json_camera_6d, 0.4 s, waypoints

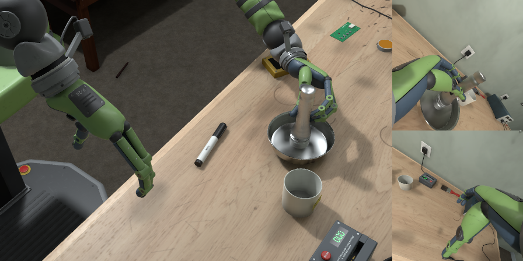R -131 50 785, 1 68 73, 79 44 -42, 118, tips 15 -28 141, 23 110 144, 6 110 144. L 231 -39 1123, -33 79 -52, -94 -23 24, 26, tips 15 -23 148, 23 -63 144, 6 -65 144. Camera 904, -2 -68 -73
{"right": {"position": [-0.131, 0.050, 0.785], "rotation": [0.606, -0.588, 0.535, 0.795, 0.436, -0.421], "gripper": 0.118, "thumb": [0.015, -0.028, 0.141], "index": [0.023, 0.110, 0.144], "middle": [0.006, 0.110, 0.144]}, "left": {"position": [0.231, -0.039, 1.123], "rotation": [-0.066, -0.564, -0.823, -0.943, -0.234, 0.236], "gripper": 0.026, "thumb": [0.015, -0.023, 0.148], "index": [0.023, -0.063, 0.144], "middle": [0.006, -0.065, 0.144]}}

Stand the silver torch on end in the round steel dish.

{"right": {"position": [-0.131, 0.051, 0.786], "rotation": [0.606, -0.589, 0.535, 0.795, 0.436, -0.422], "gripper": 0.118, "thumb": [0.015, -0.028, 0.141], "index": [0.023, 0.110, 0.144], "middle": [0.006, 0.110, 0.144]}, "left": {"position": [0.230, -0.038, 1.124], "rotation": [-0.067, -0.563, -0.824, -0.943, -0.233, 0.236], "gripper": 0.012, "thumb": [0.017, -0.037, 0.148], "index": [0.022, -0.054, 0.141], "middle": [0.006, -0.060, 0.142]}}
